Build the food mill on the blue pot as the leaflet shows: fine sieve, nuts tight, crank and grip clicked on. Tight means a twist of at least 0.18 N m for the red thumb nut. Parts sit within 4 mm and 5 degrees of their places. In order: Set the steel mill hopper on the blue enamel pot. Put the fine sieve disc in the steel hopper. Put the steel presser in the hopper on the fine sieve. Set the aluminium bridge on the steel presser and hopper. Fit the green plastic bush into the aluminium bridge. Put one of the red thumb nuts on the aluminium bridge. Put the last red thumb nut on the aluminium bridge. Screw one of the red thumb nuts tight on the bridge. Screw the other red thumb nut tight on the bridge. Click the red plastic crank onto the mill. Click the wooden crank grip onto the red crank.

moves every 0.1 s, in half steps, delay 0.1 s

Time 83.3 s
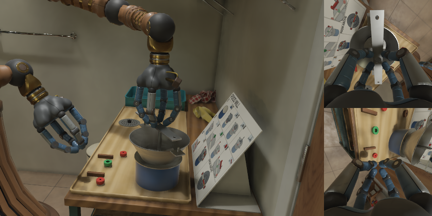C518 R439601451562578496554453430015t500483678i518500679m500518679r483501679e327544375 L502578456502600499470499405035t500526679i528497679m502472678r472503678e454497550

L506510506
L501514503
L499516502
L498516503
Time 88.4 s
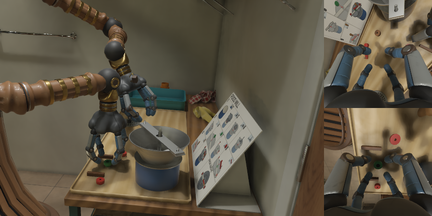C518 R458623476500600500570500429059t500460679i539500678m500540679r461500678e379551407 L487596517546587481462500408062t500541679i540500679m500460678r459500679e434516631

R497522498t500513500i489500500m500488500r511500500e499502502 Lt500498500i498500500m500501500r501500500
R498508499501500498500t500513500i488500500m500488500r512500500e502500501 Lr500500501
Rt500506500i488500500m500488500r512500500 Lr498500501
Rt500506500i495500500m500494500r505500500 Lm500499501
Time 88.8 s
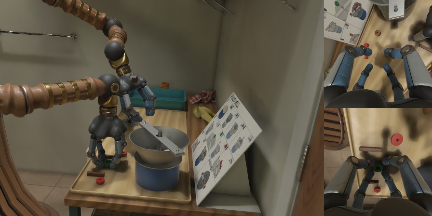C518 R458628476500600500570500429034t500474679i529500679m500528679r471500679e379551408 L487596517546587481462500408056t500538679i537500678m500462678r462500678e434516631

Ri495500500r505500500 Li501500500
Rt500505498i497500498m500495497r504500498
Rt500507496i491500495m500490494r509500495
R498496499t500508495i489500494m500487493r511500494
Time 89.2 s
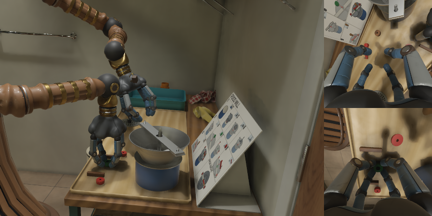C518 R458628476500600500570500429026t500478680i523500679m500524680r477500680e379551408 L487596517546587481462500408058t500538679i538500679m500461679r461500679e434517631

R498478499t500508495r511500494
R498452499t500507496i492501496m499490495r508499496
R498424499e518478488
R501404498i491501495m499489494r509499495e527470485
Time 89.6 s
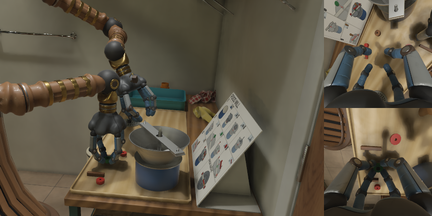C518 R458623476500600500571500429024t500479679i522499678m501523679r478500678e379551407 L487596517546587481462500408058t500538679i539500679m500461679r461500679e434517631

R509396494t500508496i489500495m499487494r511499495e534464485
R517396492t500510495i488500494m499486493r512499493e540460491 L497498498499498502500
R531398487m499485493r513499494e548454493 L489502495496486507500
R543406483e551448496 L478508490491474513500
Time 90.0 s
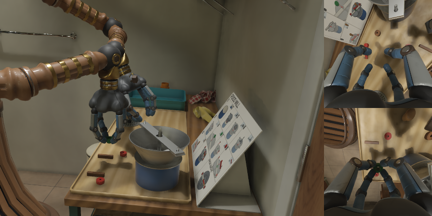C518 R460601475501600500570500429024t500479679i522499678m500523679r478500678e385544403 L487596517546587481462499407058t500538679i539500679m500461679r461500679e434517631

R556416477r513499494e555444501 L467512485487462520500
R569428472e557438502 L462514482486452524500
R579444468e562418493 L460518481486448524500
R588456465e559418498 L460518481487448523500
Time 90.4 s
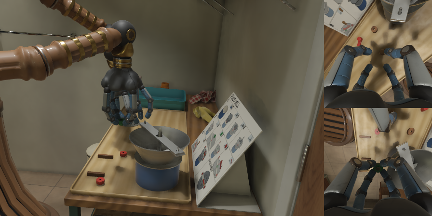C518 R473583470500600500571500429024t500479679i522499678m500523679r478500678e396532402 L481599514537591484490487401058t500538679i539500679m500461679r461500679e430527626

R593470461e552438516 L460520481490448522500
R592484463e545454526 L462522482492446523500
R580496470e539464528 L462522482494446523500
R564504473e532476531 L462524484496446521500
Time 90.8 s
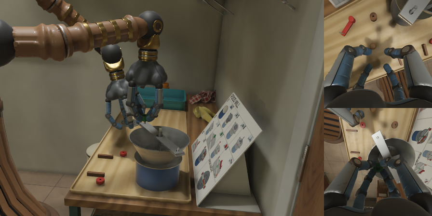C518 R493576462499600500571501429024t500479679i522499678m500523679r478500678e407517404 L472604510526596489533480408058t500538679i539500679m500461679r461500679e425540618

R541508482e520486523 L463526483497446519500
R521508490 L467530485498444521500
R506504494 L471534486499444519500e496520459
L480538487501444517500e504510462
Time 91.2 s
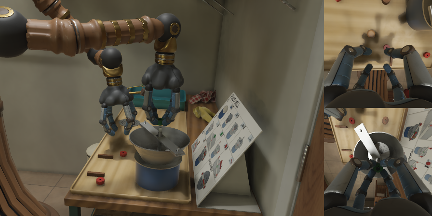C518 R504578458499600500570501429024t500479679i522499678m500523679r478500678e412513408 L464610507513599494571486430058t500538679i539500679m500461679r461500679e418551608

L498536482503444517500e507510450
L515534474504448515500e529492445
L531530465503468509500e540478447
L536528461501488503500
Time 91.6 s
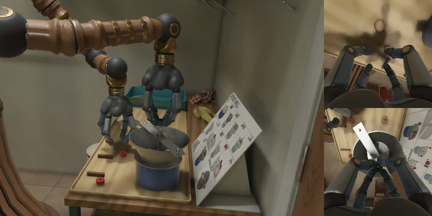C518 R504578458500600500570500429024t500479679i522499678m500523679r478500678e412513408 L463619502501600500594499466058t500538679i539500679m500461679r461500679e421552599

R497500501 L524522471
L514512483
L506502494
hold
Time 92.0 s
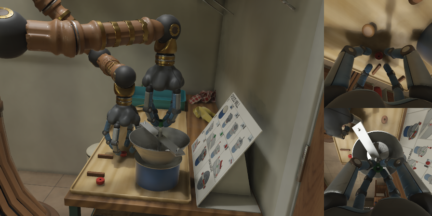C518 R504578458500600500570500429024t500479679i522499678m500523679r478500678e412513408 L469624496499600501596501471058t500538679i539500679m500461679r461500679e425549591

hold
hold
R498502503t500511494i487501493m499485492r514499492 L502516501t500497500i498500500m500503500r503500500
R497508505 L503528502500502500500t500491500i492500500m500509500r508500500
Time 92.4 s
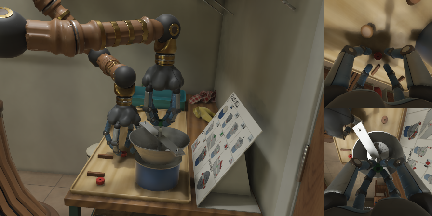C518 R504578458500600500570500429024t500479679i522499678m500523679r478500678e412513408 L470624496500600500596500471058t500538679i539500679m500461679r461500679e425549591

R498512503 L501522503t500487500i488500500m500512500r512500500
R497514501 L499510502t500487500i488500500m500513500r512500500
R497518501 Lt500488500i488500500m500513500r513500500
R496522502 Lt500494500i494500500m500506500r506500500
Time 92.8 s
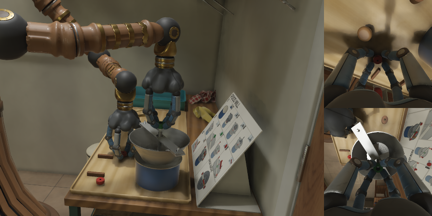C518 R504581458500600500571500429024t500479678i522500678m500523679r478500678e411515409 L470629496500600500595500470035t500526679i529500679m500471679r471500679e425550590

R496522502m498484491 L497498501t500496499i494500499m500506499r506500499
R497518501 Lt500496498i497500498m500505497r504500498
R496520499m499485492 Lt500492496i491500495m500512494r510500494
R496520499m499485493 Lt500489494i486500492m500517491r516500491
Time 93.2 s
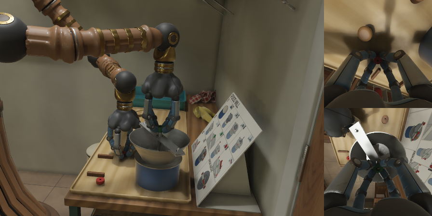C518 R504584459500600500570500429023t500479679i522499678m500522678r478500678e411516410 L470628496500600500595500470024t500520679i522500679m500477680r477500680e425550590

R498506499 Lt500492495i491500495m500513493r512500494
R498500499 Lt500492496r511500495
R498498499
R500498500 Lm500512494
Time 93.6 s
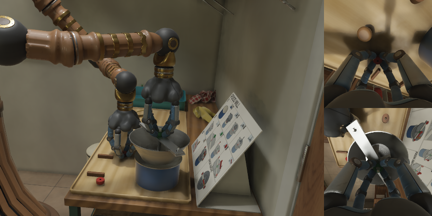C518 R504588458500600500570500429024t500479678i522500678m500522678r478500678e410518410 L470629496500600500595500470022t500520679i521500678m500478679r479500679e425550590

R501500503
R499500504
R497500505
R493500503
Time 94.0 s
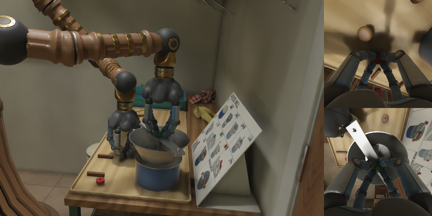C518 R504588459500600500570500429024t500479678i522500678m500522678r478500678e411518411 L470629496500600500595500470022t500520679i521500678m500478679r479501679e425550590

hold
R494500498
R497500498
R498502499
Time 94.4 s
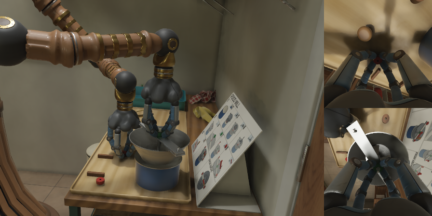C518 R504588459500600500571500429024t500479678i522500678m500522678r478500678e410518410 L470629496500600500595500470022t500520679i521500678m500478679r479501679e425550590

hold
hold
Rt500506497i494500497m500492496r507499497
R500500500t500501500i499500500m500499500r501500500
Rt500499500i501500500m500501500r499500500
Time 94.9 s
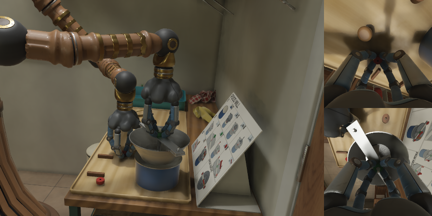C518 R504588458500600500571500429024t500479678i522500678m500523678r478500678e410518410 L470629496500600500595500470022t500520679i521500678m500478679r479501679e425550590

Rt500498500i501500500m500502500r499500500 Li492500496r511499494
Rt500498499i502500499r498500499
R496498502t500497500i503500500m500503500r497500500
R496484502t500489500i509500500m500510500r490500500e507486500
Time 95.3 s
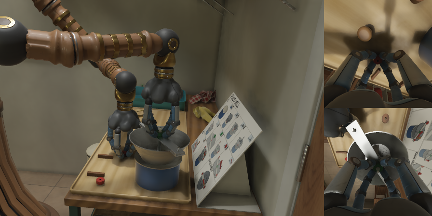C518 R504588458500600500570500429028t500476678i524500678m500524678r475500678e410518410 L470629496500600500595500470022t500520679i521500678m500478679r479500678e425550590

R494466498t500485501i514500501m500516500r485500501
R477448494t500488500m500512500r489500500
R453440491
R428454481500498500500r498500500
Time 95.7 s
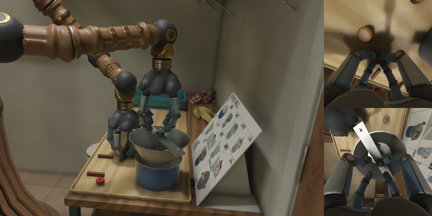C518 R501580458501600500571500429056t500462679i537500679m500538678r463500678e410516407 L470629496500600500595500470022t500520679i521500678m500478679r479500678e425550590

R410478476501496503500e450520445 L497494501
R401500475501496503500e442528447 L496478502
R403516476e437536453 L495458504
R408536479501498503500e437542465 L491432511500502500500
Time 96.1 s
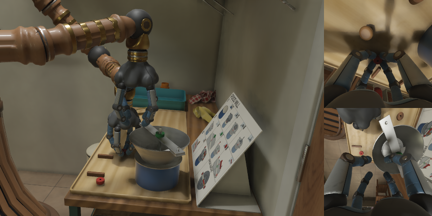C518 R482576453502600500572499431058t500461679i538500679m500539679r462500678e398521394 L470625496500600500595500470022t500520679i521500678m500478679r479500678e425550591

R416552482501496503500e436546474 L486414517500508500500t500490495m499513494
R428568485e442546483 L490408515500526500500
R441578487499498502500e448544492 L492410509502544501500t500489494i490500495m499515492r513499493
R455586489499496502500e456540502 L506410499502554501500t500489494i489501495m499517491r515500493
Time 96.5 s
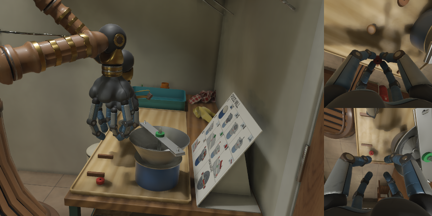C518 R465589449501600500573500432058t500461679i538500679m500539679r462500678e383531387 L468607499501600499591499457022t500519679i521500678m500478679r479500678e428546596

R465592491e462538506 L521412487502556501500t500488493i488501494m499518490r515500492
R474596495499498502500e471536512 L534422477501556503500
R482594498499496502500e477532516 L546432468501556503500
R488582499e484526516 L557444461502556501500
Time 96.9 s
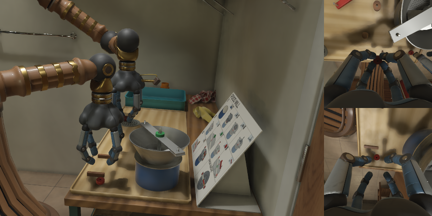C518 R458610447500600500575500434058t500461679i538500679m500539679r462500678e373540388 L473590495500600500565500424021t500519678i520500678m500478679r479500678e439532595

R493566500501498498500e491520513 L562458457500554500500
R496542499 L557474458498546499500
R496524502 L547488466498538499500
L531498480498526499500
